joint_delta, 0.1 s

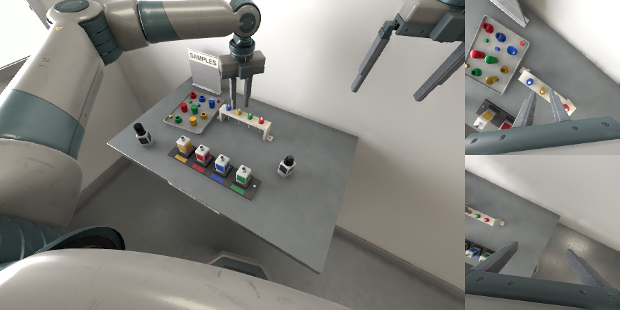R joints 120 42 -103 101 -67 93 -124, 583 -243 268, 0 0 -100, 0 -100 0, 128. L joints 95 28 -93 92 94 -89 93, 644 122 107, 0 0 -100, 49 -87 0, 33. Torso joints 671. Base. Camera 127 17 536, 56 14 -81, 25 -97 0

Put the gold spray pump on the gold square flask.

L495500498499495504499500 B500500500
